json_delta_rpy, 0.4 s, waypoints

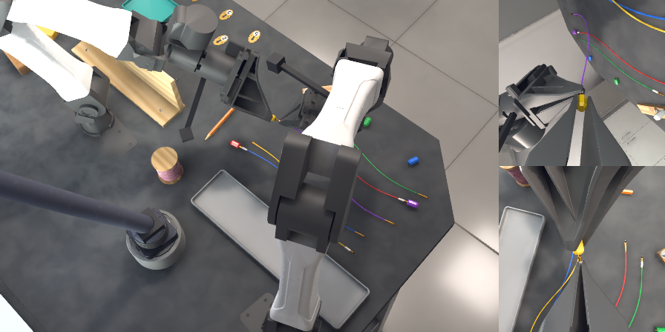R 299 -19 125, -29 43 -85, 84 54 -1, 2. L 279 10 130, 49 -77 -40, 37 60 -71, 11. Camera -44 -473 1073, 22 40 -89, 77 -64 -9

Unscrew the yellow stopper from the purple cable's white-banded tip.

{"right": {"position": {"x": 0.1, "y": -0.2, "z": -0.2}, "rotation": {"roll": -0.1, "pitch": 0.0, "yaw": 0.0}, "grip": 0.00}, "left": {"position": {"x": -0.5, "y": -1.1, "z": 0.8}, "rotation": {"roll": -20.9, "pitch": 42.0, "yaw": 13.2}, "grip": 0.12}}
